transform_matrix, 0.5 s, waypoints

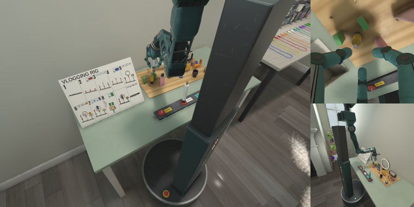R 419 -193 157, -1 0 -100, -97 -24 1, 43, tips 0 -30 152, 26 15 152, -26 15 153. Base. Camera -230 463 846, 46 -47 -76, -72 -70 0
matrix: 0.239 -0.971 -0.009 0.419 -0.971 -0.239 0.005 -0.193 -0.007 0.008 -1.000 0.157; gripper: 0.043; thumb: 0.000 -0.030 0.152; index: 0.026 0.015 0.152; middle: -0.026 0.015 0.153
base: 0.000 0.000 0.000

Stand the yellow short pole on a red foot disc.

matrix: 0.258 -0.966 -0.006 0.432 -0.966 -0.258 0.002 -0.185 -0.003 0.005 -1.000 0.135; middle: -0.026 0.015 0.152
